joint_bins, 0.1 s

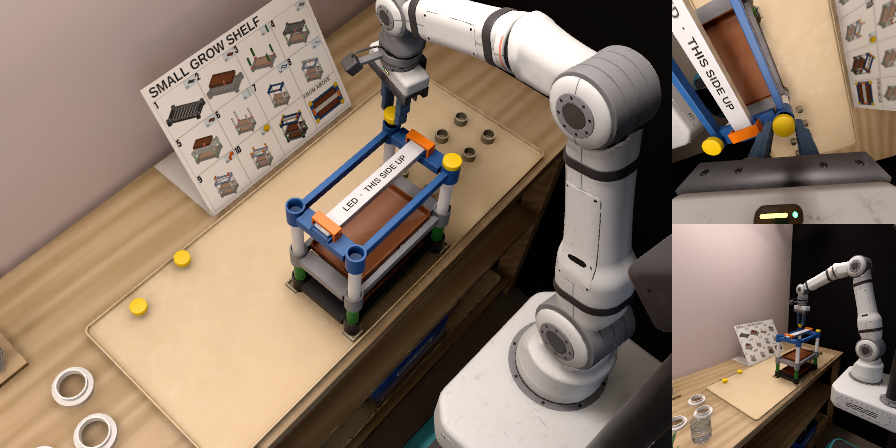R joints 10 11 103 0 66 95, 523 -79 306, 0 0 -100, 97 -26 0, 31. Torso joints 481. Base. Camera -27 625 1286, 39 -40 -83, -71 -70 0

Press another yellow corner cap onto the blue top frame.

128 128 128 128 127 128 43 128 128 128 128
